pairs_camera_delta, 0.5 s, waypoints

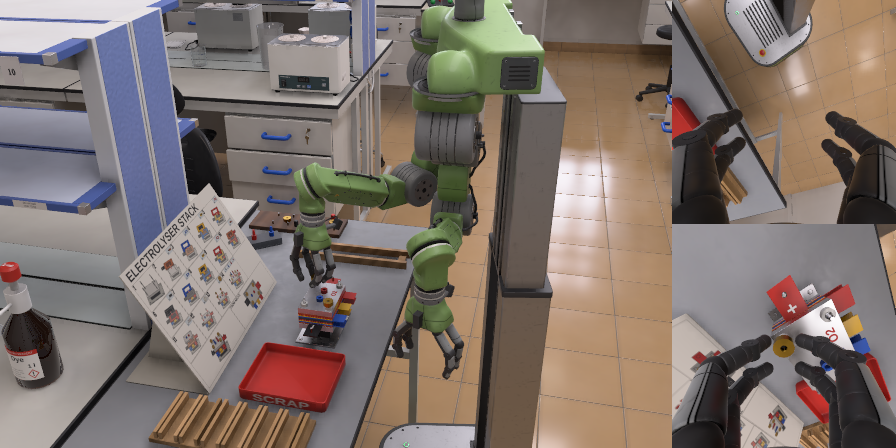R -58 131 1771, -1 90 43, 67 33 -67, 26, tips 18 -21 147, 18 21 147, -18 21 146, -18 -21 146. L 188 274 1468, 4 88 48, 79 27 -56, 93, tips 18 54 147, 18 -54 147, -18 -55 146, -18 55 147. Base. Camera 1076, -4 -88 -48

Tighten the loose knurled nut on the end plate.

R: position x=+10 y=+0 z=-2 rotation rx=-2.3 ry=-60.3 rz=-32.6 grip=+1 thumb thumb_x=+0 thumb_y=-1 thumb_z=+0 index index_x=+0 index_y=+0 index_z=+0 middle middle_x=+0 middle_y=+0 middle_z=+0 ring ring_x=+0 ring_y=+0 ring_z=+0 | L: position x=+0 y=+0 z=+0 rotation rx=-0.1 ry=+0.0 rz=+0.0 grip=+1 thumb thumb_x=+0 thumb_y=+0 thumb_z=+0 index index_x=+0 index_y=-1 index_z=+0 middle middle_x=+0 middle_y=-1 middle_z=+0 ring ring_x=+0 ring_y=+1 ring_z=+0 | base forward=+0 left=+0 turn_left=+0.0
